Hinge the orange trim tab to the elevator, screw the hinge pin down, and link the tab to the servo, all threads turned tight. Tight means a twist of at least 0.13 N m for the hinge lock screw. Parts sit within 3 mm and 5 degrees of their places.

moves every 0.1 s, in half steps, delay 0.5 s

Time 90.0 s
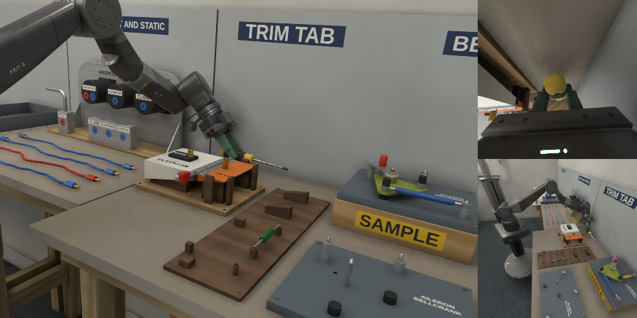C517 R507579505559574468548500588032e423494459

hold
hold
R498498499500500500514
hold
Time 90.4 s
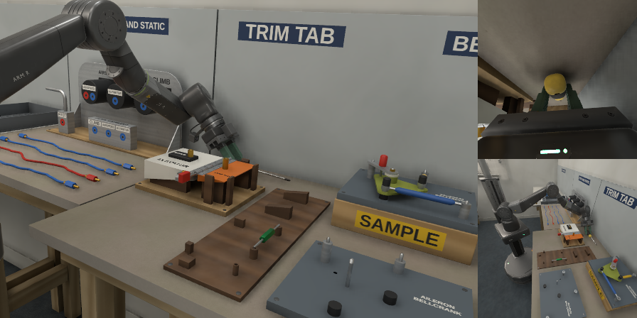C517 R508585505559574469546500589032e424497460

hold
hold
hold
hold
hold
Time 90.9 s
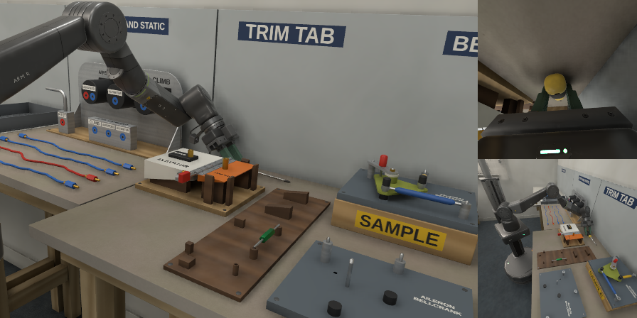C517 R508585505559574469547500588032e424497460

hold
R497488497
R498478496
R499462492503502500500
R500452484506506499489
R502440468512512502500
R502434453517518504500
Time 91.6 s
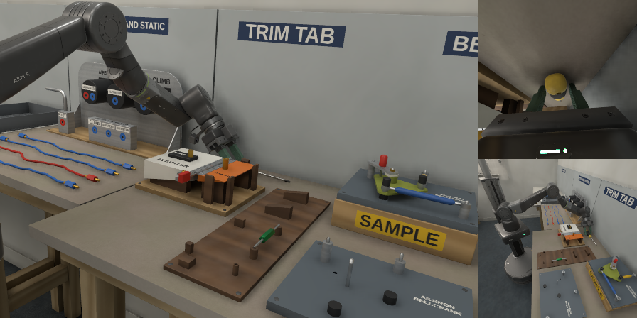C517 R508585505559574469547500589046e424497460

R504430437525526504500
R505434427527530504500
R506444415529534505500
R507458408528536507500
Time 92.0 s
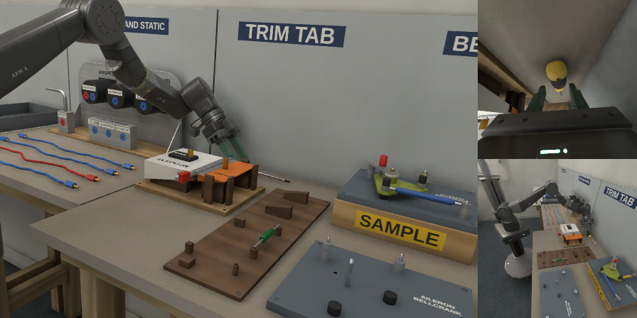C517 R509575502558576470550496586046e423489456

R508476404527536508500
R509490402527536508500
R510496398524536509500
R509498397524536509500
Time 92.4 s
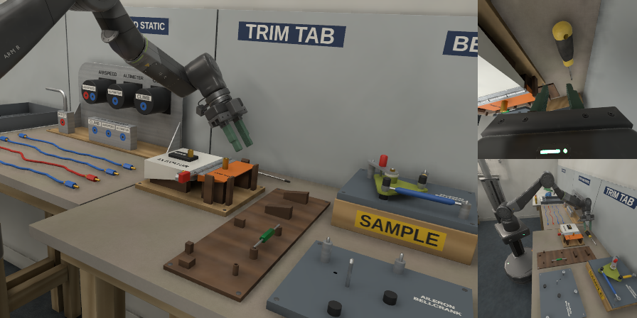C517 R510562487549583474568482571035e424471444

R508500394524538509500
R509500392521540509500
R511498391520540511500
R509500392518540512500
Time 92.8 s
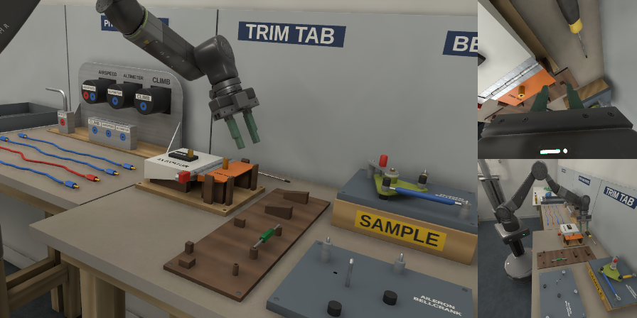C517 R512559469539590479583475550035e426461430

R509498392518540512500
R509500397516540513500
R509506399514540514500
R508516404514540514500
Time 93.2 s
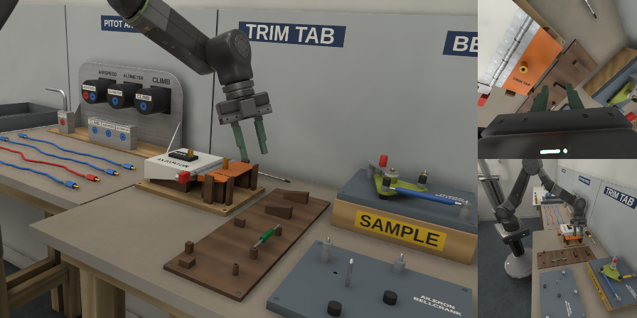C517 R514559446528595485595475520035e429454417

R507532411512540514500
R505544420510538513500
R504550437508530512500
R501548454505522509500
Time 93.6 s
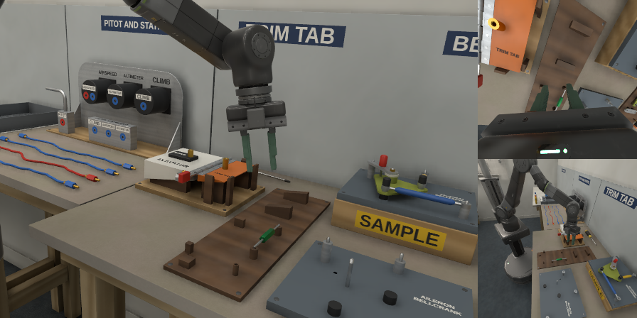C517 R517560424515598492598484488035e434452405

R500534474502514504500
R500520487502508501500
R498508496
hold
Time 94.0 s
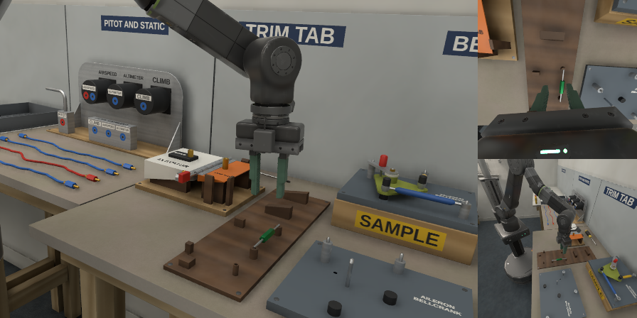C517 R518568406503600498591496459035e442456397

hold
hold
hold
hold
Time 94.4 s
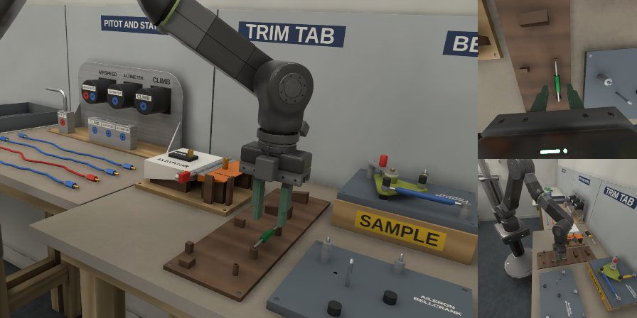C517 R519574401500600500587500451035e446459395

hold
R499498502
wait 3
R497508497
R497518497
R500528497
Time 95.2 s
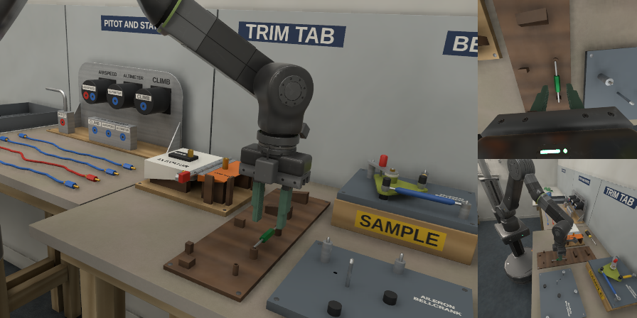C517 R519574401500600500587500451035e446459395

R500530497
R498526499500502500500
R497516500
R498506499
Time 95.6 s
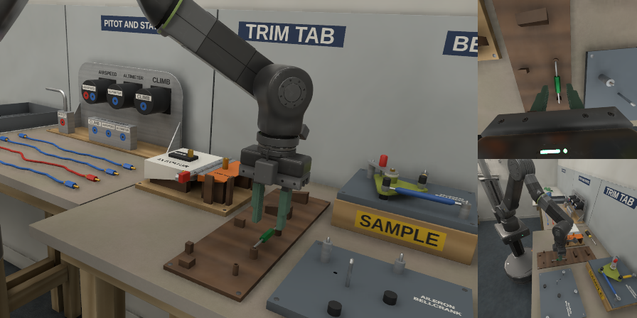C517 R519577401500600500587500451035e447460396

hold
hold
R497498500500500500465
hold
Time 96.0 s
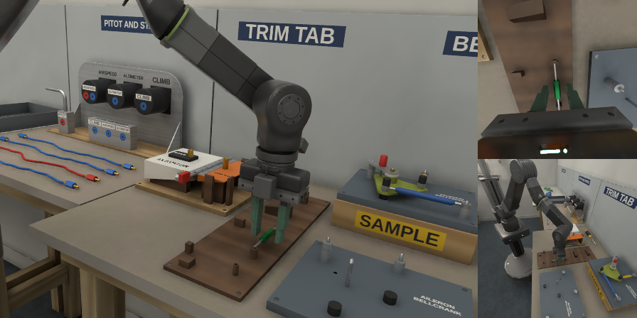C517 R519582401500600500587500450035e449462396

R498498499
hold
hold
hold
hold
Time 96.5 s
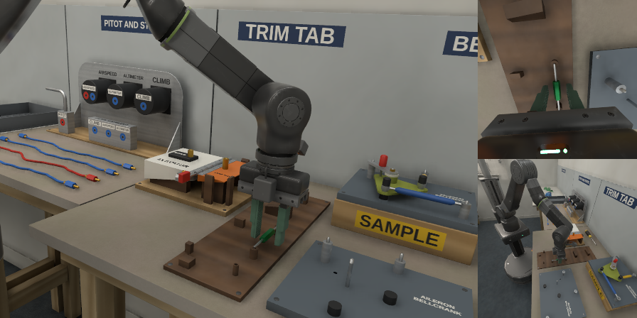C517 R519582401500600500587500450025e449462396

hold
R498492499
R498484499
R497472500
R495460503500502500500
R490446515500512500500
R485438529500526500500
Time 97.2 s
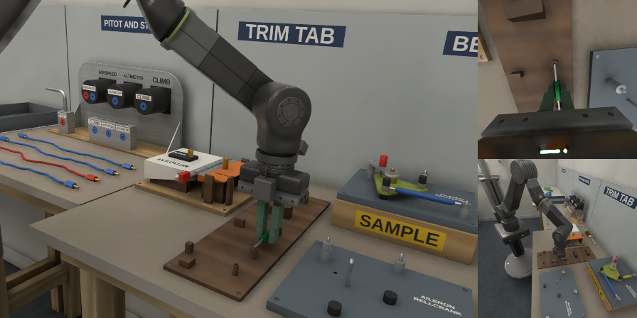C517 R519582401500600500587500450013e449462396

R475434544500540500500
R469436557498550499500
R465444569498556499500
R460456576500558500500
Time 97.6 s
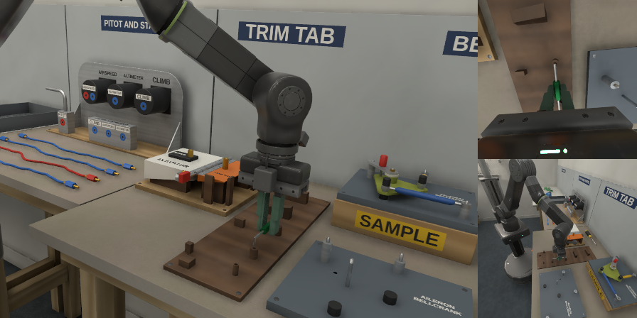C517 R518576401500600500586500449013e445458396

R456474580500558500500
R455488585500558500500
R453496588500558500500
R453498588500560500500
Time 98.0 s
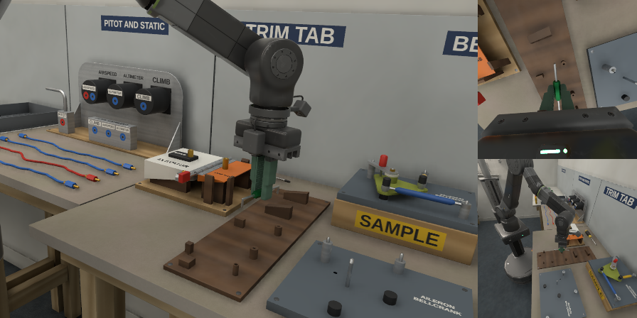C517 R513562412500600499566499425013e436452400

R453498588500560500500
R454498589500558500500
R453500588500558500500
R455500585500556500500
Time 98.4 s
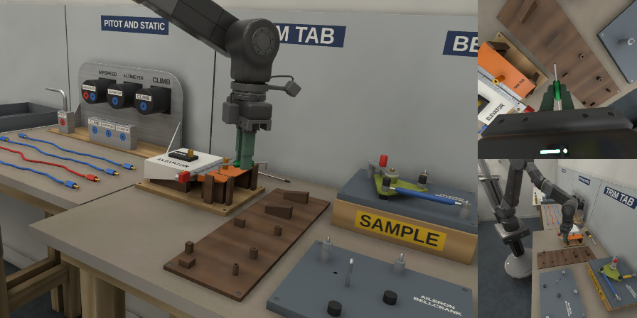C517 R504558430500600498528498404013e429450407

R461500574502550501500
R468504556502540501500
R479508532500524500500
R490508515500510500500
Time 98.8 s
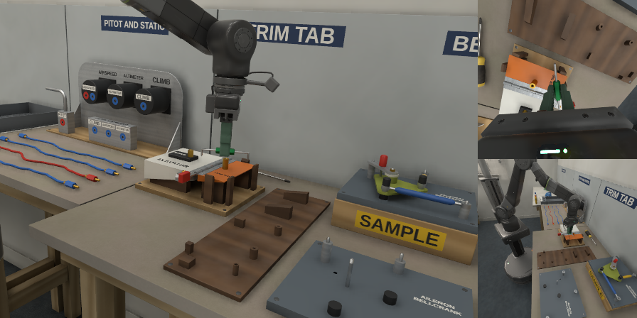C517 R495557450500600498485497401013e424450416

R497506503
R498504499
hold
hold
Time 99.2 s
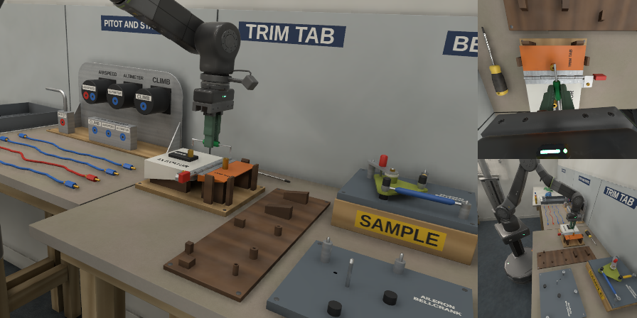C517 R487559464498600498453497412013e422452422

hold
hold
hold
R498496496
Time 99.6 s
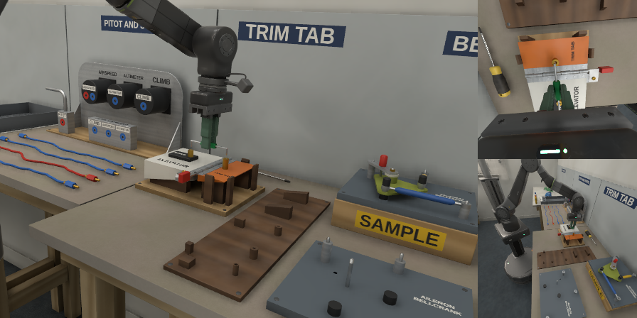C517 R487560466498600498451497413013e422453423

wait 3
R497504497500502500500
R497508497
R498510499
R498510499
R498512499
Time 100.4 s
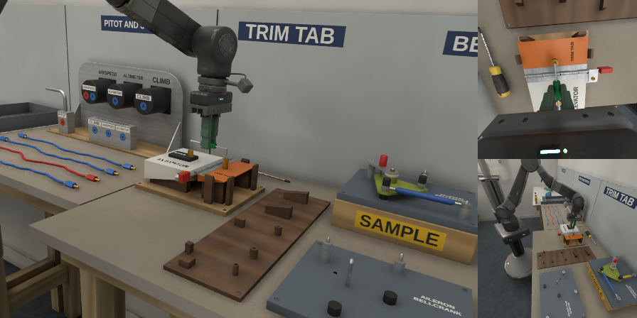C517 R487560465498600498451497413013e422453423

R497514497
R497512497
R498508499
R498504499
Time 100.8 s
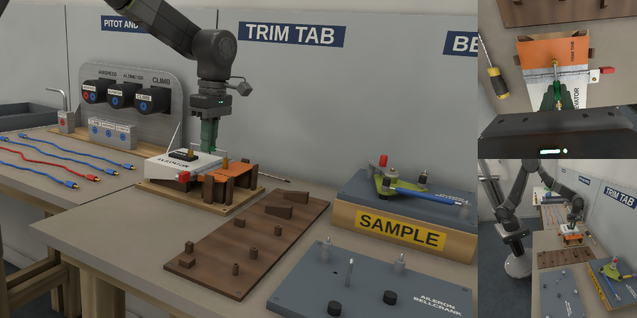C517 R487562465498600498450497413013e423454423

hold
hold
R498500499500500500519
hold
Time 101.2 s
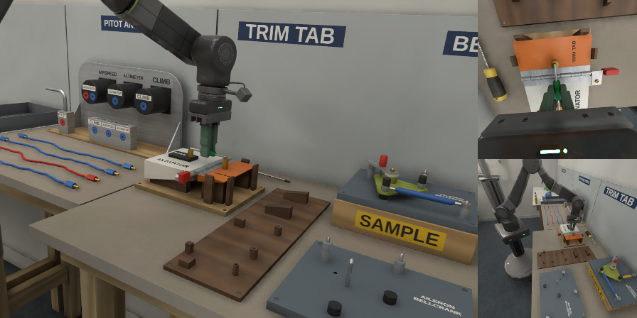C517 R487565465498600498450497413013e423455424

hold
hold
hold
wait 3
R497488497
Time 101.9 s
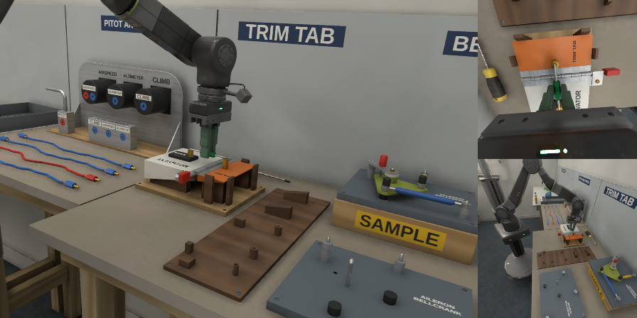C517 R487566465498600498450497413031e424455424

R498476496
R496458492
R491442485
R484422475
R479412465
R477412461
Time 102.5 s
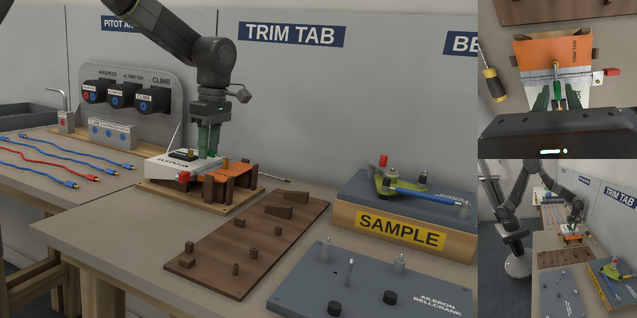C517 R487564465498600498450497413032e423454424

R478420464
R483438471
R488458480
R495480491
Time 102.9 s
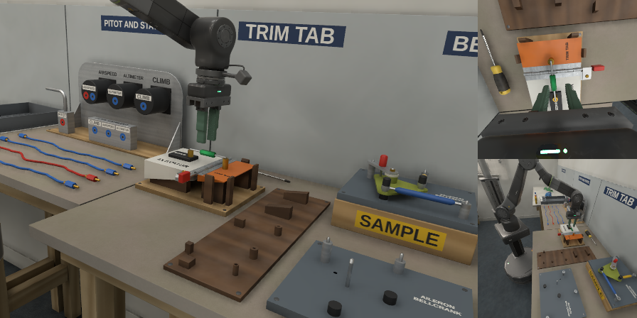C517 R485551462498600498450497413032e416447416

hold
R498500499
hold
hold
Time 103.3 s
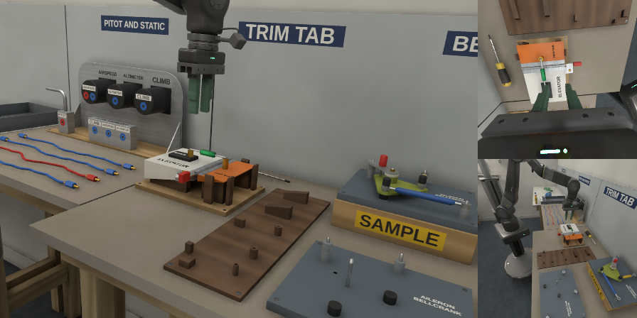C517 R481536455498600498450497413032e410441409

hold
hold
hold
hold
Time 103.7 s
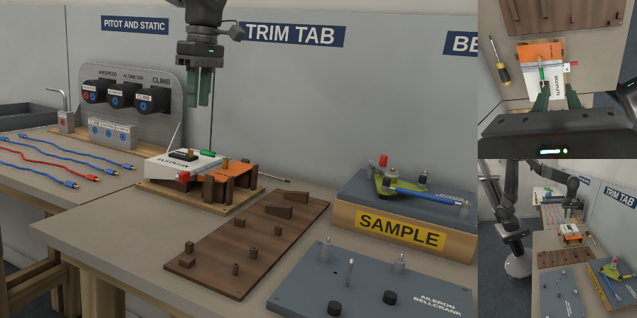C517 R480534455498600498450497413032e410440409

hold
hold
hold
hold
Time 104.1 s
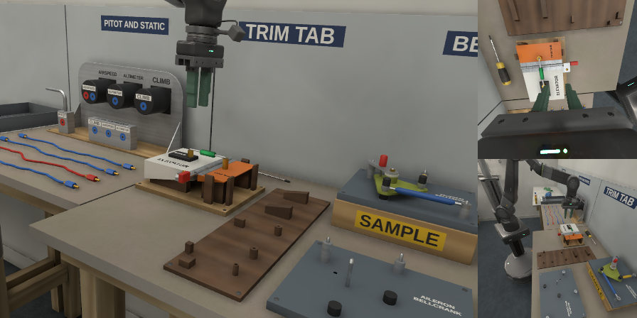C517 R480534455498600498450497413032e410440409

hold
hold
hold
hold
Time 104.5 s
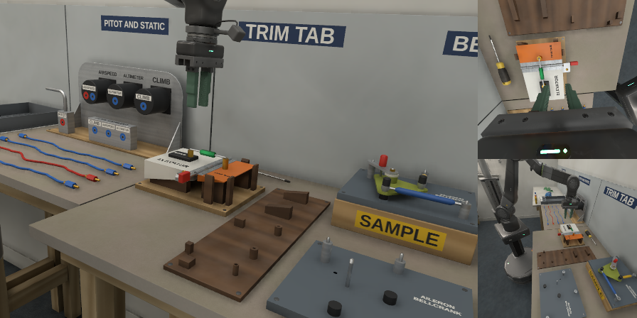C517 R480534455498600498450497413032e410440409

done
